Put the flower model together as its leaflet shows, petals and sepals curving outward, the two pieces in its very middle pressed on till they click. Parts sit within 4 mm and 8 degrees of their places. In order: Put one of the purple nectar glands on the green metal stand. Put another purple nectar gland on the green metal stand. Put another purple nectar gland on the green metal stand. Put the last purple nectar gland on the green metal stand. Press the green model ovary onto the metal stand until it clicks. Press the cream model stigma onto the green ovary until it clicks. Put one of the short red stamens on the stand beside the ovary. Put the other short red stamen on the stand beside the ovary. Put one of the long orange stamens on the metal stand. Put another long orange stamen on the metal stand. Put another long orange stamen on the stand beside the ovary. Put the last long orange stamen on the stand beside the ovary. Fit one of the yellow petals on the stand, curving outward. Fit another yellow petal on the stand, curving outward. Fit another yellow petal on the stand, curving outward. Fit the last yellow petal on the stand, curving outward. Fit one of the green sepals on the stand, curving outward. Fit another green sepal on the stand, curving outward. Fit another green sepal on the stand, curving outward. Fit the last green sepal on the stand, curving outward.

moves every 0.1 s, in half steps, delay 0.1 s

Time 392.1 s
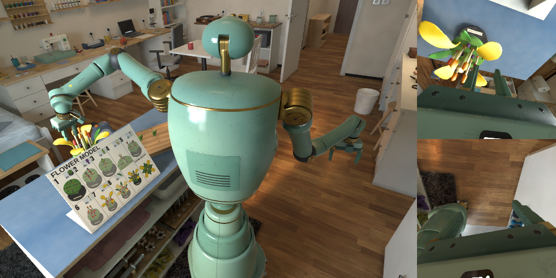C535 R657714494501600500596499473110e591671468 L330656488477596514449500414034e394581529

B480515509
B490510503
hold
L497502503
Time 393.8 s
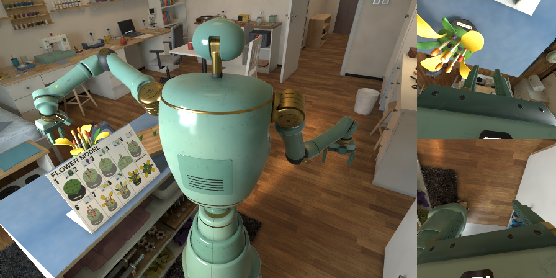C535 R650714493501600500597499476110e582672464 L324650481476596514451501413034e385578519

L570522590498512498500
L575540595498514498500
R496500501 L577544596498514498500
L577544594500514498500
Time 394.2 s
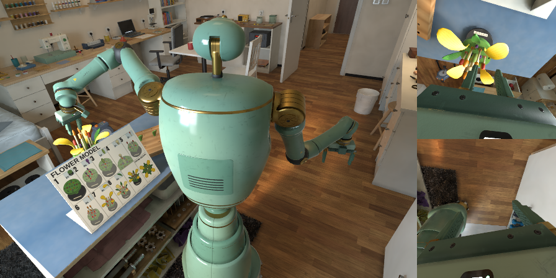C535 R650715493501600499597499475110e582672464 L336651495477596516445501417038e400576530

L575544593500514498500e615498545
L577544596500514500500
L577544596500514500500
L578544596500514498500
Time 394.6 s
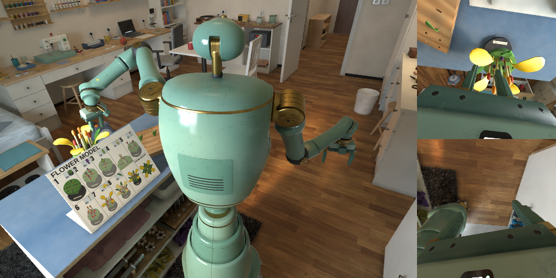C535 R650714493501600500597499476110e582672464 L355660516479596518436500424038e418578539

L577544596500514498500
L577544596500514500500
L577544594500514500500
L578544596502516498500e616512496
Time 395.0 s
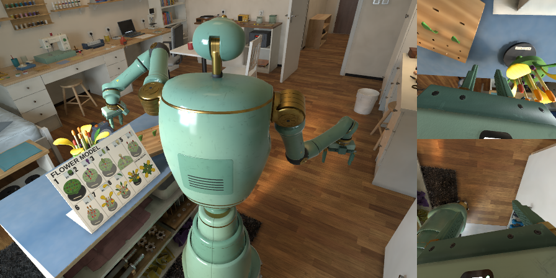C535 R650714493501600499597499476110e582672464 L371669535481596520428500430038e437581543

L578544598502516498500e613512491
L578544596500514500500
L580546596500514500500
L577548594502514500500
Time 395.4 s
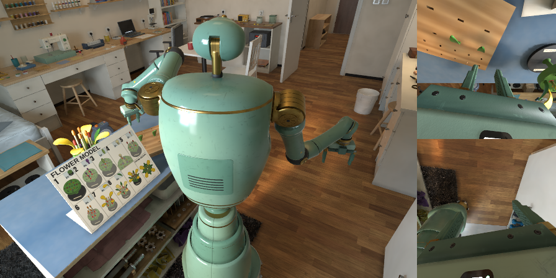C535 R650715493501600499597499476110e582672464 L385676552483596522422501437038e453587543

L569556586502512500500
L552572567502510500500
L536584547
L517576524500502498500
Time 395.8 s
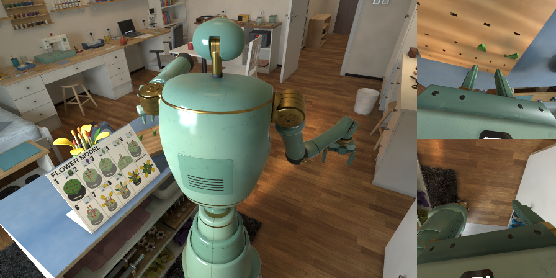C535 R650714493501600500597499476110e582672464 L401686570484596524417500444038e462595542

L506556512
L499536506
L499522504
hold
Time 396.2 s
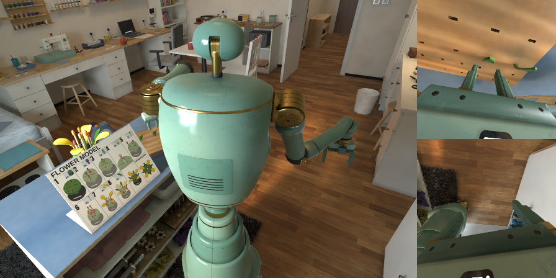C535 R650714493500600500597499476110e582672464 L404699574485596525416500446038e461603542

hold
hold
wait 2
L501504506
hold
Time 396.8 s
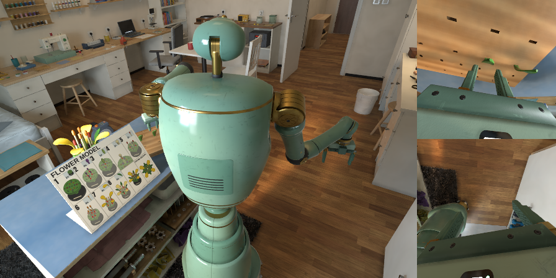C535 R650714493500600500597499476110e582672464 L404700574485596525416501446038e460604542

hold
hold
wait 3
L500520502500502502500
L500534500
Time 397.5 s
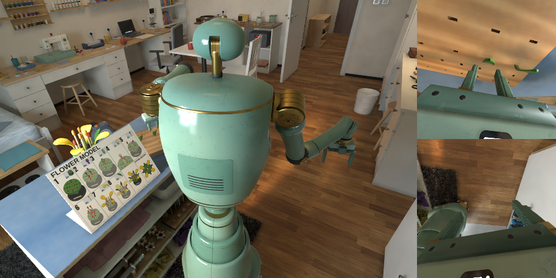C535 R650714493500600500597499476110e582672464 L404700574484596525416500446038e461604542

L502544500
L500540502
L499530504
L499518504500500500462
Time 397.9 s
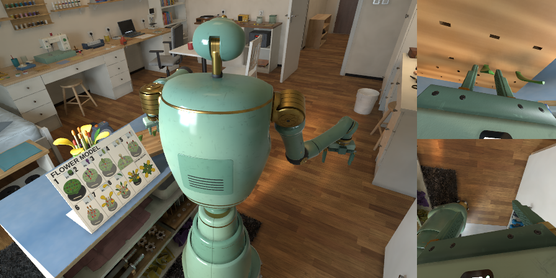C535 R650714493500600500597499476110e582672464 L405708573484595525415500447038e460609542

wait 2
L499506504500500500500
L499504504
L499490504
L499470504
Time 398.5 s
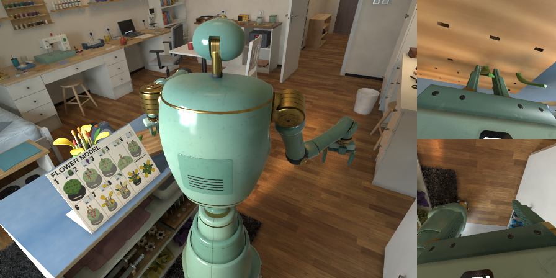C535 R650714493500600500597499476110e582672464 L405708573483595525415500447027e460610542

L497440503
L492420498498502500500
L473412484498510500500e532422487
L450416466496518499500
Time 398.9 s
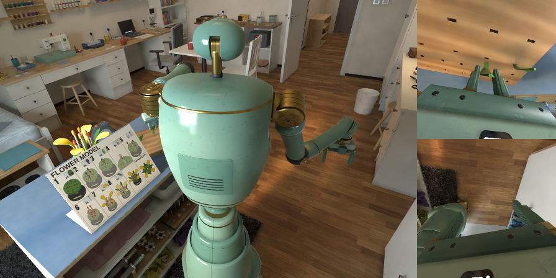C535 R650714493501600500597499476110e582672464 L404697573483595526415499447027e462601542

L432430449494524499500
L420440438494528499500
L413448433494530499500
L411450430494532499500
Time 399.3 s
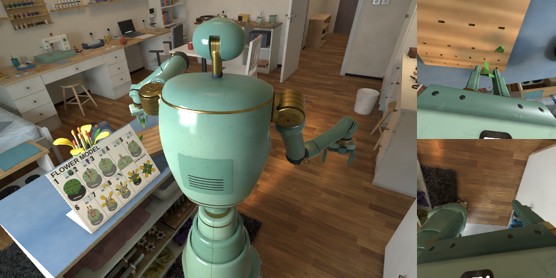C535 R650715493500600500597499476110e582672464 L392680562488596525408498461027e454591543

L411452430494532499500
L411450432496534499500
L409450432496534499500
L409448430496532499500
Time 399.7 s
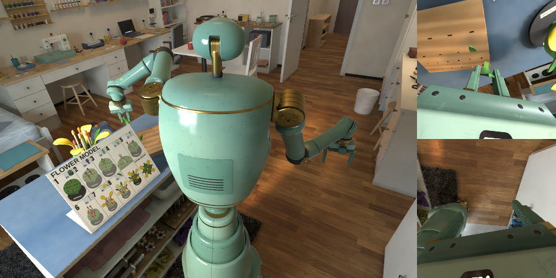C535 R650715493500600500597499476110e582672464 L374669547494597524401498484027e436585544

L409450430498532500500
L411450432498532500500
L411450432498532498500
L411450432498532498500
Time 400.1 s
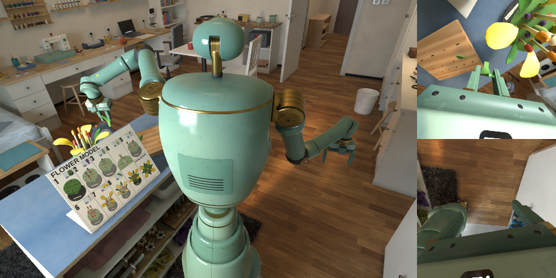C535 R650714493500600500597500476110e582672464 L356657532501597524400499508027e415580539

L409450430500532500500
L407450429500532500500
L406456427500534500500
L406468429500534498500
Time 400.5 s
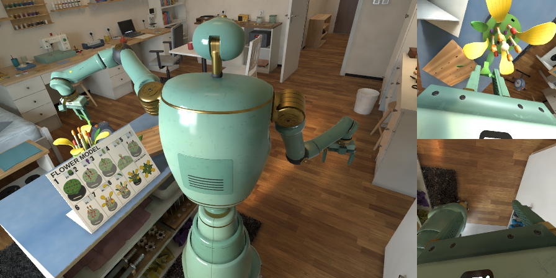C535 R650715493500600500597500476110e582672464 L338646516507597523405500531027e395577528

L406500429502532498500
L414538437502528498500
L439584461502518500500
L468616488
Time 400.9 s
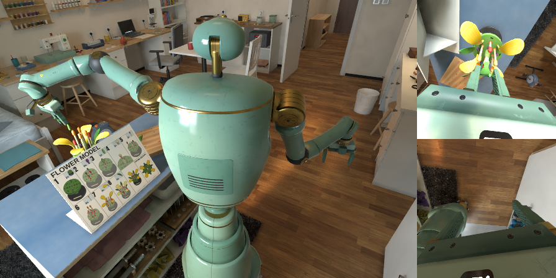C535 R650715493500600500597500476110e582672464 L320644501514597521415501552027e376581510

L487628503
L492622506
L493598505498500500500
L493570505
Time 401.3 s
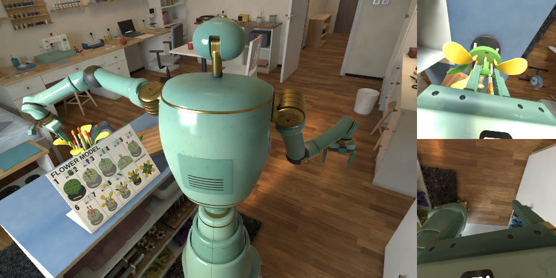C535 R650715493500600499597499476110e582672464 L317668499514597522416500555027e371594505

L495544505
L497528505
hold
hold
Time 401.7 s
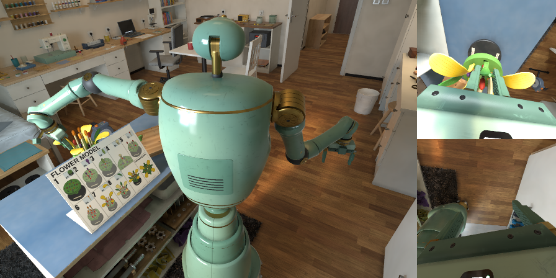C535 R650714493500600500597499476110e582672464 L317676499514597522416500555027e369598504

hold
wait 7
L495510503500500498500
L497512503502500498500
L499516504502500498500
